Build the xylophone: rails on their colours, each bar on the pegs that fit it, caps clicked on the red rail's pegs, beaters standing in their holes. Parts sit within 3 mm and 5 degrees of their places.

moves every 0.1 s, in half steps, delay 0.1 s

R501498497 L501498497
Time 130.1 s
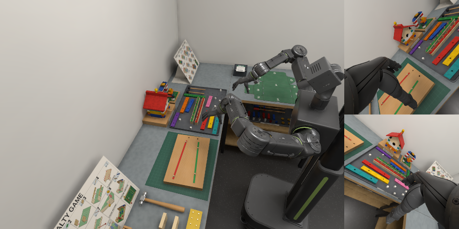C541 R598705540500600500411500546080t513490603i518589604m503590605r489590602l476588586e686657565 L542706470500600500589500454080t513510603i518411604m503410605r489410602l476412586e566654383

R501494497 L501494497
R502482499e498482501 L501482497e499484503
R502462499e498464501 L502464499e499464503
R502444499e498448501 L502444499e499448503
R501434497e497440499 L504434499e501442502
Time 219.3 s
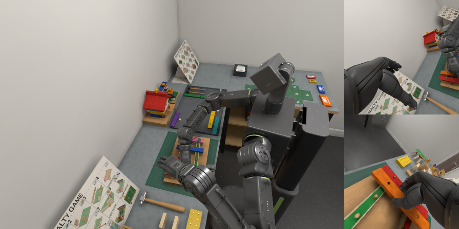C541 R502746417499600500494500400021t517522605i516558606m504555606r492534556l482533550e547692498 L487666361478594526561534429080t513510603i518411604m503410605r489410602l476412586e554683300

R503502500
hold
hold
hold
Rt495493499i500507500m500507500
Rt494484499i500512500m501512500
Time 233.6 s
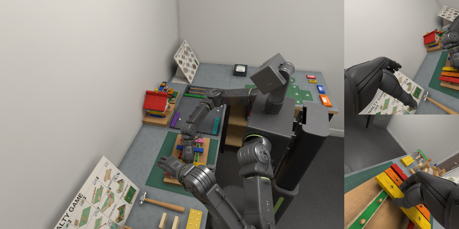C541 R507746426500600500494500400022t516522606i517558607m503556606r492534556l482533550e552692507 L487666361478594526561534429080t513510603i518411604m503410605r489410602l476412586e554683300

Rt496482497i500513499m500511499
Ri500511500m500510500
Rt499497499m500508500
R502500499t499503501i500506501m500505502
Ri500503501m499500503
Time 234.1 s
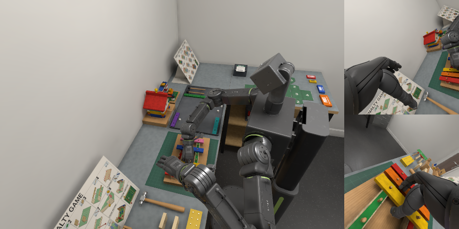C541 R507746426500600500494500400048t511505603i517565606m503568605r492534556l482533550e552692507 L487666361478594526561534429080t513510603i518411604m503410605r489410602l476412586e554683300

Rt500504501i500501501m499492503
Ri500500501m499491503
Ri500496500m499489501
Rm500489499
Rm501494497
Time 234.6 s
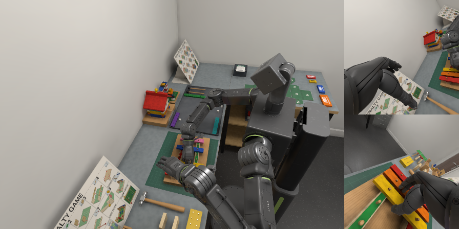C541 R507746426500600499495499400039t511509605i517564608m502558608r492534556l482533550e552692507 L487666360478594526561534429080t513510603i518411604m503410605r489410602l476412586e554683300

Rt500501500i500497499m501503498
Rm500508499
R503494500 L503498490500498500500
R501474502i500495498m500505500 L500498473500492500500e522496496
R501456502 L496498448500484500500e540490493
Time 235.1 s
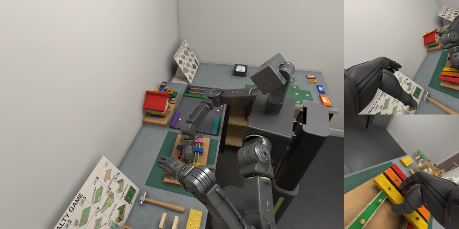C541 R507746426500600500494500400039t511510605i517562607m502562606r492534556l482533550e551692507 L486666360478594526562534429080t513510603i518411604m503410605r489410602l476412586e555683300

R503446500t500503500i500501499 L493500420500476500500e564478490
R504456499i500504500m501501499 L491500394500468500500e577470490
Rt500504500 L488500377500462500500e586456491
R503488500i500503500 L488498372498462501500e574460495
Rm500501500 L488498380498464501500
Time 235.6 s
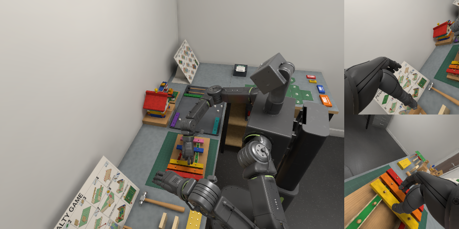C541 R507737426500600500495500400037t511513605i517563605m504564605r492534556l482533550e551688508 L484666340473594522575534443080t513510603i518411604m503410605r489410602l476412586e570677298

L489498398498470501500
L492500422498476501500
L496500448498484501500
hold
hold
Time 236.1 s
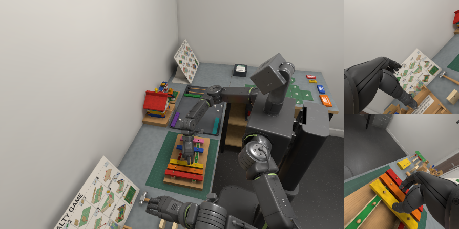C541 R507737426500600500494500400037t511514605i517564605m503564605r492534556l482533550e551688508 L481666322469594516583535457080t513510603i518411604m503410605r489410602l476412586e574675298

hold
L503498500
hold
B500499500
B502491500
B504477500
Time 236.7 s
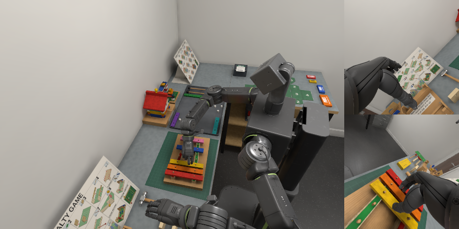C541 R507737427500600500494500400037t511514605i517564605m503564605r492534556l482533550e551688509 L481667322469594516584535458080t513510603i518411604m503410605r489410602l476412586e575675299

B507463500
B509452500
R504498509 B511447500
B510448501
B509455501
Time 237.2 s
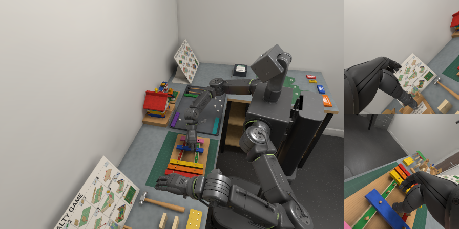C541 R514737450500600499494499400037t511514605i517564605m503564605r492534556l482533550e557688529 L488666346469594515584535458080t513510603i518411604m503410605r489410602l476412586e580675318

B506466500
B503482500
hold
hold
hold
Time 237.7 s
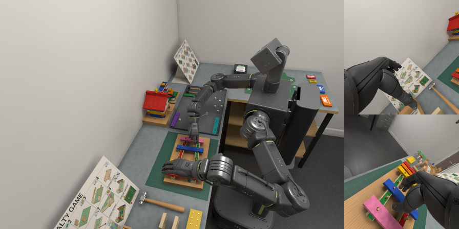C541 R517737461500600500495500400037t511514605i517564605m503564605r492534556l482533550e560688543 L492666357469594515584535458080t513510603i518411604m503410605r489410602l476412586e585675333

hold
hold
hold
hold
hold
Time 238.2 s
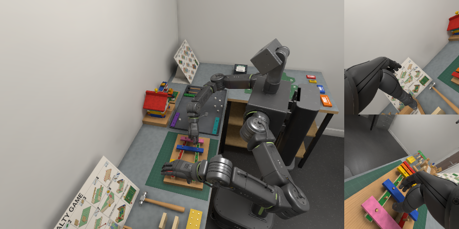C541 R517737461500600500495500400037t511514605i517564605m503564605r492534556l482533550e560688543 L491666356469594515584535458080t513510603i518411604m503410605r489410602l476412586e584675333

R506482508500496500500t501501500i503499500m502499500
R512466526500488500500t502506500m502498500r500500499l500500499
R527462567500470500500t501501500i502499500m502499500r500500499l501500500
R547472604500450500500r500501500
R572482621500434500500t500498500r500500501e551486569
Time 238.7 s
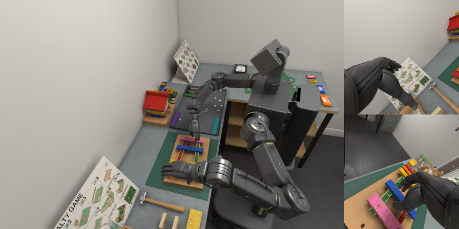C541 R520732469500600500509500400034t512516605i520563605m506563605r492534555l482533550e564686549 L491666356469594516584535458080t513510603i518411604m503410605r489410602l476412586e584675333

R592492621500426500500e551460572
R605498612500422500500e546438566
R607506605500420497500e543428558
R600510602500420497500e535426544
R589516604500420497500e529428533
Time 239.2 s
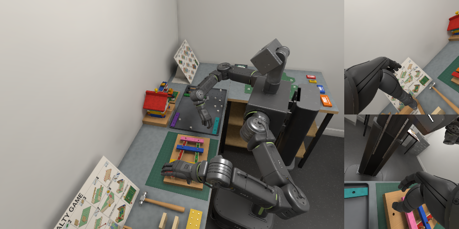C541 R540732493499600500559501420035t512515605i520563605m506563605r492534556l483533550e574675562 L491666356469594516584535458080t513510603i518411604m503410605r489410602l476412586e584675333

R576520606500420497500e519428523
R566524606500422497500e513432511
R553536595500430497500e504442502
R542548581502440499500e495456494
R530564557502458499500e479474481
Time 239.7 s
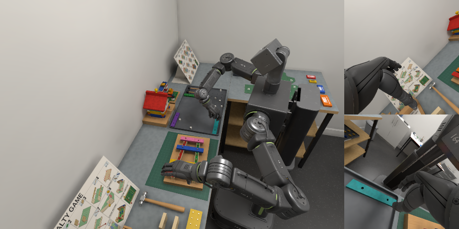C541 R553739512499600499592500460035t512515605i520563605m506563605r492534556l483533550e577662565 L491666356469594516584535458080t513510603i518411604m503410605r489410602l476412586e584675333

R520576537502472499500e476494481
R510574520e472516479
R506566511
R504544505
hold
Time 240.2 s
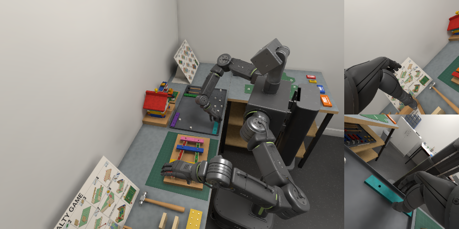C541 R555753517501600500596499472035t512515605i520563605m506563605r492534556l483533550e573665562 L491666356469594516584535458080t513510603i518411604m503410605r489410602l476412586e585674333

R503506500501500502500
hold
hold
hold
R507514500
R512528499
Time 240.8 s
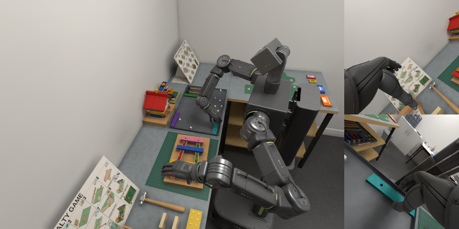C541 R555754517500600500596500472035t512515605i520563605m506563605r492534556l483533550e573665562 L491666356469594516584535458080t513510603i518411604m503410605r489410602l476412586e585674333

R513536498
R509532498
R503520500
R497510502
R492502503
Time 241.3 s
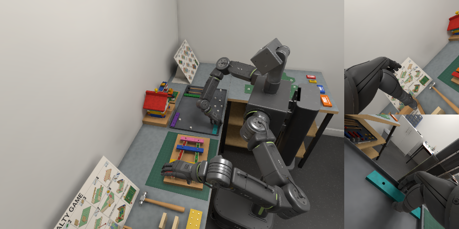C541 R556760517500600500596500472035t512515605i520563605m506563605r492534556l483533550e572669561 L491666356469594516584535458080t513510603i518411604m503410605r489410602l476412586e585674333

R491500504
R494502505
R500506503
R503508500
R504508499
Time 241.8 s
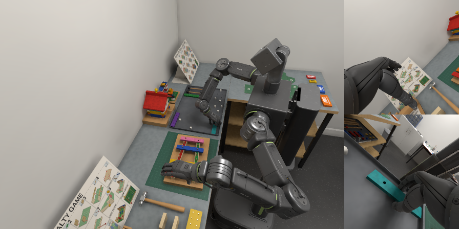C541 R555761517500600500596500472035t512515605i520563605m506563605r492534556l483533550e572670561 L491666356469594516584535458080t513510603i518411604m503410605r489410602l476412586e585674333

hold
R503504500
Rm499502501
hold
hold
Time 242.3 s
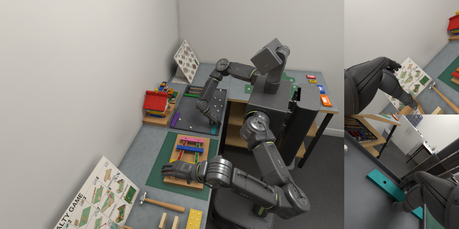C541 R555762517500600500596500472034t512515605i520563605m505562605r492534556l483533550e571671561 L491666356469594516584535458080t513510603i518411604m503410605r489410602l476412586e585674333

Rt501508500i498494500m498501500
Rt501510500i498490500m498490500
Rm498489500
Rt501506500i499493500
Rt502511499i499491499m500493499
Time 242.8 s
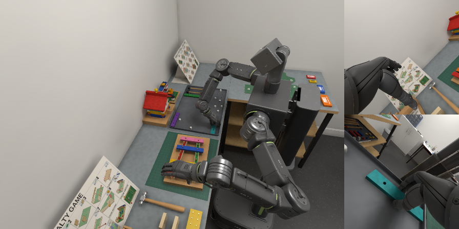C541 R555761517500600500596500472024t513519605i518556606m503556607r492534556l483533550e572671561 L491666356469594516584535458080t513510603i518411604m503410605r489410602l476412586e585674333

Rt502517497i499489498
Rt503522494i499487496
Rt503525492i499486495
Rt503526491
Rt503527490i500486495m500494498
hold
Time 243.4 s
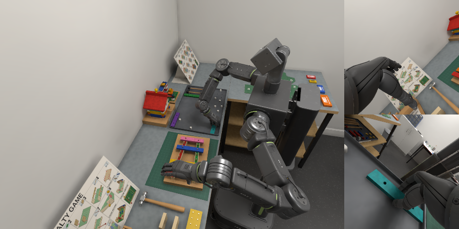C541 R555761517500600500596500472022t513521605i517556606m503556607r492534556l483533550e572671561 L491666356469594516584535458080t513510603i518411604m503410605r489410602l476412586e585674333

hold
R503476500e504480505
R503448500e507462510
R502416496500504500500e515442514
R501398487500508500500e516436511
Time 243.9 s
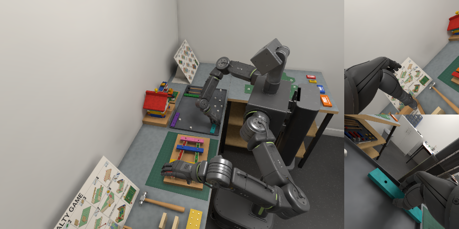C541 R555757517500600500596500471022t514523605i518558606m502557607r492534556l483533550e572668561 L491666356469594516584535458080t513510603i518411604m503410605r489410602l476412586e585675333

R498392464500518500500e516436508
R495396439500532500500e507446500
R491412407500550500500e493460488
R488430380500564500500e482466479
R488446362499574498500e472472469
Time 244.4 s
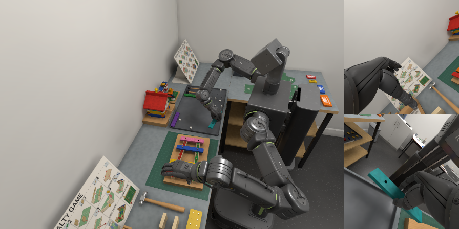C541 R553736506499600501588501452022t514523605i518558606m502557607r492534556l483533550e574656562 L491666356469594516584535458080t513510603i518411604m503410605r489410602l476412586e584675333

R485456355497580500500e465474459
R478464352497582500500e458470446
R465472352497580500500e450466432
R436488363496572501500e444488427
R404504377496564501500e441528430
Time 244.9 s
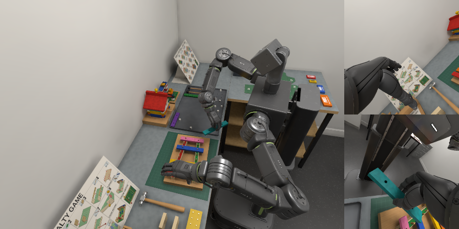C541 R548728476500600502549502413022t514523605i518558606m502557607r492534556l483533550e566649552 L491666356469594516584535458080t513510603i518411604m503410605r489410602l476412586e584675333

R377518394497558502500e440552425
R361528409497556502500e443554420 L502498503
R355532415497558502500
R361532419498562504500e454544407
R383530429498558504500e465548422
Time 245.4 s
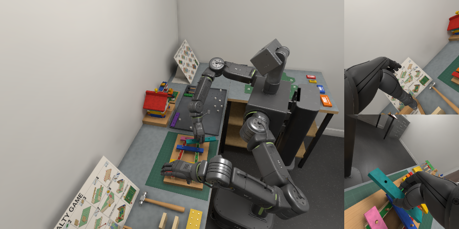C541 R518733454501600501505501400022t514523605i518558606m502557607r492534556l483533550e552658532 L491666356469594515584534458080t513510603i518411604m503410605r489410602l476412586e584675333

R408530443498548504500e475554439
R441532464498532504500e483552460
R467534479500518503500e492552476 Le500500500
R487526492
hold
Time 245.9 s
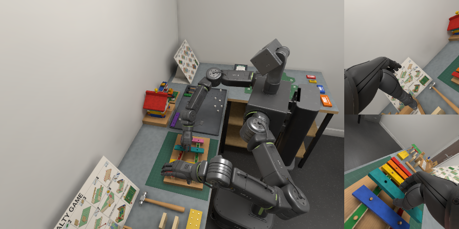C541 R506739446500600500483501402022t514523605i518558606m502557607r492534556l483533550e549667525 L491666356469594516584535458080t513510603i518411604m503410605r489410602l476412586e584675333

R500504500498502501500
hold
hold
hold
R504500499500500503500
R504502499498498504500
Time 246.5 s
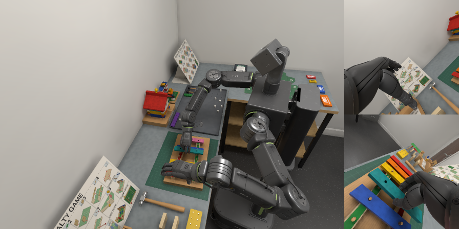C541 R505741446500600500482500402022t514523605i518558606m502557607r492534556l483533550e549669524 L491666356469594516584535458080t513510603i518411604m503410605r489410602l476412586e584675333

R504506499496498505500e504520509
R506508501496498505500e504524509
R504508502496498505500e504526509
R504508502e504524505
R503510500e504524505
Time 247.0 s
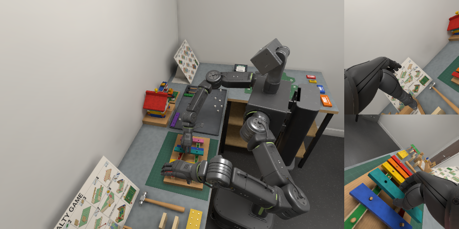C541 R505743446496600498483497401022t514523605i518558606m502557607r492534556l483533550e550673526 L491666356469594516584535458080t513510603i518411604m503410605r489410602l476412586e585674333

R503510500e502524499
R503512500e503524500
R503510500e504522502
R503512500e504528499
R501510502e504524499
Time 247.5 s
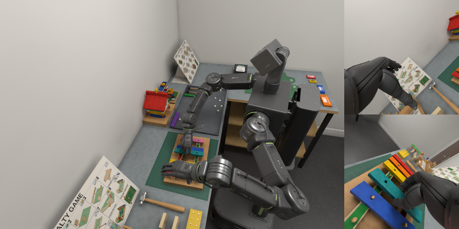C541 R505745446496600497483497401022t514523605i518558606m502557607r492534556l483533550e550678527 L491666356469594516584535458080t513510603i518411604m503410605r489410602l476412586e584675333

R501508502e503520498
hold
R503502500
hold
hold
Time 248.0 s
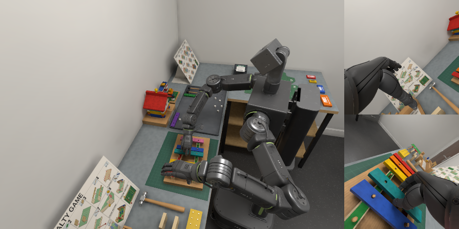C541 R505747446496600497483497401022t514523605i518558606m502557607r492534556l483533550e551681527 L491666356469594516584535458080t513510603i518411604m503410605r489410602l476412586e585675333

hold
Rt497493500i500501500m500507500
Rt496484499i500512500m500512500
Rt497484498m500512499
Rt498486498i500512499m500506500
Rt499487499i500501500m500498500
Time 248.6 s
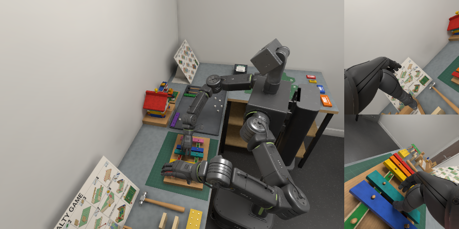C541 R505746445496600497483497401039t512516603i518568606m502568607r492534556l483533550e551681527 L491666356469594516584535458080t513510603i518411604m503410605r489410602l476412586e585675333

Rt500486501i500495500m500495501
Rt500486501m500495500
Rt500487501m500497500
Ri500498500
hold
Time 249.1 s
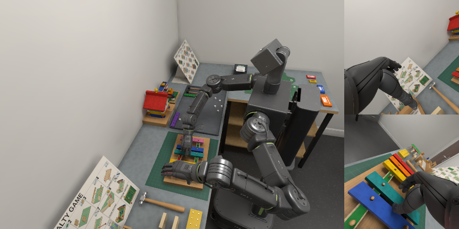C541 R505746445496600497483497401037t512513604i518564606m502563607r492534556l483533550e551680527 L491666356469594516584535458080t513510603i518411604m503410605r489410602l476412586e584675333

hold
R505478506t501498501i502499499m503500498e502504506
R503454508500502500500t501500501e506504515
R497436520498520501500t501504500i502500499e508490531
R491434534500540500500t500505500e510462544
R487438550500560500500t500503500i500499500m500499500r500500499e511444549
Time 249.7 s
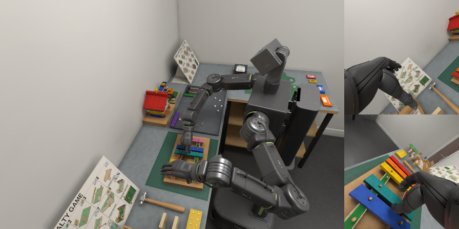C541 R504738448496600498474497404037t512512604i520563605m505563605r492534556l483533550e552679532 L491666356469594516584535458080t513510603i518411604m503410605r489410602l476412586e584675333

R485444561499570498500t501509499i500496500m500496499r500500498l500500499e516436553
R489454573497576500500t500502500i500499500m500499500r500500499l499500500
R494464586497578500500i500501500m500501500
R506478602497580500500i500503500r500500501
R512490618497580500500m500502500l501500500
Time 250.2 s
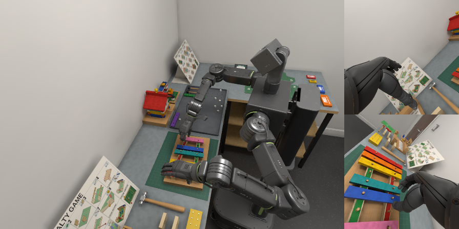C541 R502729462496600499433497426032t513516604i520562605m505562605r492534555l482533550e556669541 L491666356469594516584535458080t513510603i518411604m503410605r489410602l476412586e584675333

R519500627497580500500l501500500
R523504635497580500500
R525508635499580498500e561516566
R527508637499580498500e561512559
R527508637499580498500e559502553
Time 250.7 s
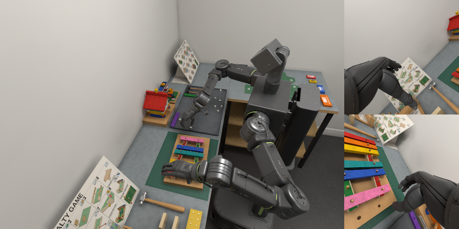C541 R507730492496600500402496481035t513516605i520563605m505563605r492534556l482533550e571672560 L491666356469594516584535458080t513510603i518411604m503410605r489410602l476412586e584675333

R525508638500580500500e553494545
R526510640500580497500
R525508638500580497500e549490536
R526508640500580497500e537468527
R526510640500580497500e529448519
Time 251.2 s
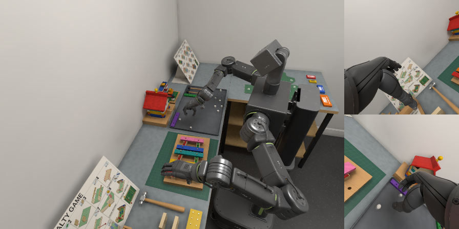C541 R512731520496600501407496537035t513516605i520563605m505563605r492534556l482533550e582670569 L491666356469594516584535458080t513510603i518411604m503410605r489410602l476412586e584675333

R526510643500580497500e526440515
R525508645499580498500e523442511
R526510653499580498500e520454507
R525510658499582498500e519458506
R524510664500582497500e522480509
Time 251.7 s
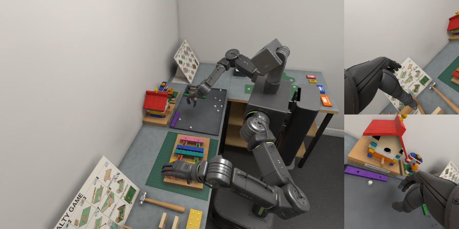C541 R516733547497600501437498578035t513516605i520563605m505563605r492534556l482533550e587660571 L491666356469594516584535458080t513510603i518411604m503410605r489410602l476412586e584675333

R523510667500580497500e519496509
R521512671500578497500e517514510
R521512673499574498500e506516505
R521514673499572498500
R520516669499570498500
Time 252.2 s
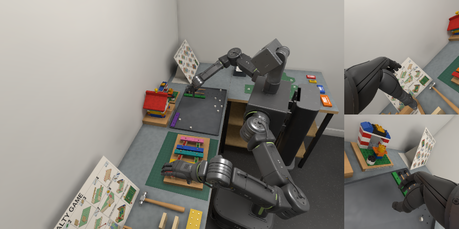C541 R520736582499600501488499599035t513516605i520563605m505563605r492534556l482533550e591660573 L491666356469594516584535458080t513510603i518411604m503410605r489410602l476412586e584675333

R519526647499562498500
R516542620500550500500
R512560580500534500500
R507572547502520499500
R504574522
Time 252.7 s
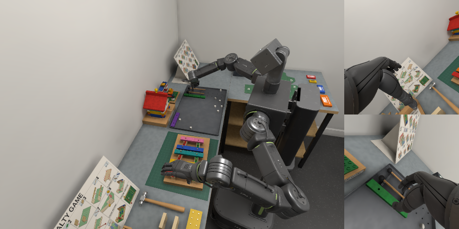C541 R523745609500600500527500596035t513516605i520563605m505563605r492534556l482533550e585670570 L491666356469594516584535458080t513510603i518411604m503410605r489410602l476412586e584675333

R502568509e475542479
R501546502e484524485
hold
hold
hold
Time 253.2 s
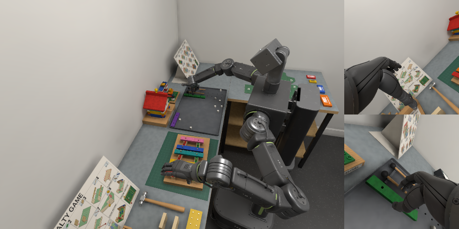C541 R523754610500600500528499596035t513516605i520563605m505563605r492534556l482533550e582675568 L491666356469594516584535458080t513510603i518411604m503410605r489410602l476412586e584675333

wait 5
R503514500498502501500
R502528503
R502534503
R502530503
R502520499
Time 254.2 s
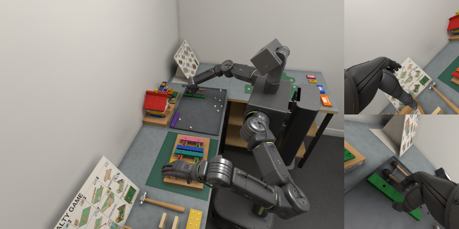C541 R523758610500600500529500596035t513516605i520563605m505563605r492534556l482533550e581678567 L491666356469594516584535458080t513510603i518411604m503410605r489410602l476412586e584675333

R502510496501500502500
R501502492
R501502492
hold
R502504499
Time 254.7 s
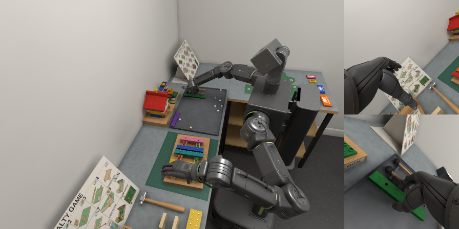C541 R523760610500600500529500596035t513516605i520563605m505563605r492534556l482533550e580680566 L491666356469594516584535458080t513510603i518411604m503410605r489410602l476412586e584675333

R501506502
R502506503
hold
R503502500
hold
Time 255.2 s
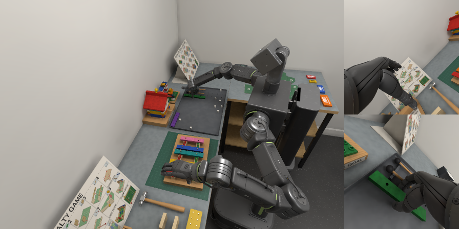C541 R523761610500600500529500596034t513516605i520563605m505563605r492534556l482533550e580681566 L491666356469594516584535458080t513510603i518411604m503410605r489410602l476412586e584675333

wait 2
Rt501507500i498494500m498501500
Rt501509500i498490500m498489500
Rm498490501
Rt501506500i499493500
Rt501510499i499491499
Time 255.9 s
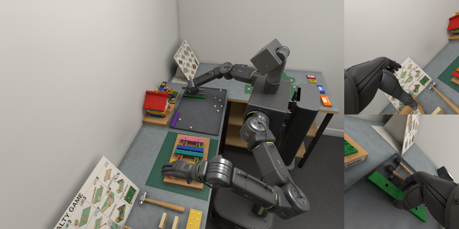C541 R523761610500600500529500596024t513519605i518557606m503557606r492534556l482533550e580681566 L491666356469594516584535458080t513510603i518411604m503410605r489410602l476412586e584675333

Rt502516497i499489498m500496499
Rt502521496i499486497
Rt502525493i500485496
Rt503528491i500484495
Ri500485495
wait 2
R503478500
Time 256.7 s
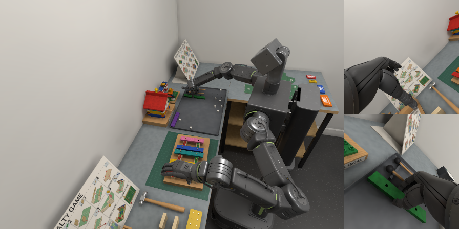C541 R523761609500600500529500596022t513522606i518556607m502557607r492534556l482533550e580681566 L491666356469594516584535458080t513510603i518411604m503410605r489410602l476412586e584675333

R503450500
R502418496500498500500
R499400486498492501500e529428526
R497396462498480501500
R497406435500464500500
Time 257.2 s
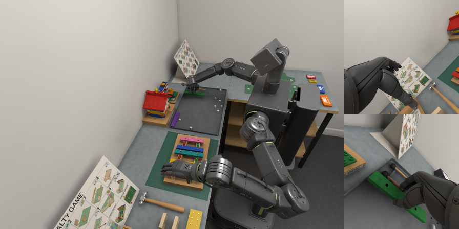C541 R523748608499600500526500596022t514522606i518557607m502558607r492534556l482533550e585670570 L491666356469594516584535458080t513510603i518411604m503410605r489410602l476412586e585675333

R493430403500448500500
R491454377500434500500
R488474362499426498500e531468512
R488486355497422500500e516474505
R489494354497420500500e508478501
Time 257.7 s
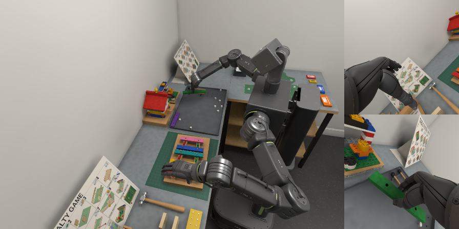C541 R521737589499600501491499600022t514522606i518557607m502558607r492534556l482533550e592661574 L491666356469594516584535458080t513510603i518411604m503410605r489410602l476412586e584675333

R488494352498420501500
R491496353498420501500
R488494352498420501500e484490492
R488496352497420500500e476490488
R488496352499420498500e468488484
